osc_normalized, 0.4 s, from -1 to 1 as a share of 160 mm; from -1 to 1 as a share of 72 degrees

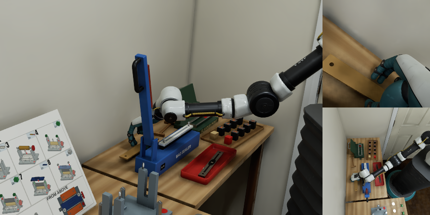R 606 -401 33, -1 0 -100, 82 -57 -1, 39, tips 15 20 124, 24 74 125, 6 74 125, -10 40 66, -22 39 59. Base. Camera 715 1134 748, -11 -93 -34, -99 9 7

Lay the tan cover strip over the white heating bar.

[0.001, -0.003, -0.034, 0.000, 0.000, 0.000, 0.69, 0.013, 0.106, -0.023, -0.007, -0.051, -0.011, 0.000, -0.043, -0.012, 0.000, -0.003, -0.016, 0.005, 0.002, -0.016, 0.000, 0.000, 0.000]
